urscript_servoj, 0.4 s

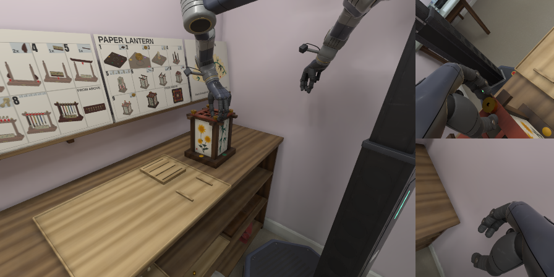R joints -97 76 139 132 -24 -33 -30, 303 -198 328, 0 0 -100, 83 -56 0, 34, tips 15 23 125, 24 71 126, 6 71 125, -10 40 67, -21 39 60. L joints 31 66 -110 55 101 -92 -149, 410 222 232, -1 0 -100, 100 8 -1, 34, tips 15 -22 124, 24 -71 125, 6 -71 125, -10 -40 66, -22 -39 60. Torso joints 836. Base. Camera -256 693 498, 76 -49 -41, -53 -85 3
servoj([-1.6923, 1.3208, 2.4325, 2.2971, -0.4166, -0.5736, -0.5271]) # right
rq_move(165) # right
set_thumb([0.015, 0.023, 0.125]) # right
set_index([0.024, 0.071, 0.126]) # right
set_middle([0.006, 0.071, 0.125]) # right
set_ring([-0.010, 0.040, 0.067]) # right
set_little([-0.021, 0.039, 0.060]) # right
servoj([0.5387, 1.1606, -1.9261, 0.9681, 1.7642, -1.6098, -2.5993]) # left
rq_move(165) # left
set_thumb([0.015, -0.022, 0.124]) # left
set_index([0.024, -0.071, 0.125]) # left
set_middle([0.006, -0.071, 0.125]) # left
set_ring([-0.010, -0.040, 0.066]) # left
set_little([-0.022, -0.039, 0.060]) # left
set_torso([0.836])
set_base([0.000, 0.000, 0.0000])

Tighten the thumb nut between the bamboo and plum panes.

set_ring([-0.010, 0.041, 0.066]) # right
servoj([0.5702, 1.1919, -1.8959, 1.0261, 1.7806, -1.6382, -2.5384]) # left
rq_move(166) # left
set_thumb([0.015, -0.023, 0.124]) # left
set_little([-0.021, -0.039, 0.060]) # left
set_base([0.000, 0.000, -0.0006])
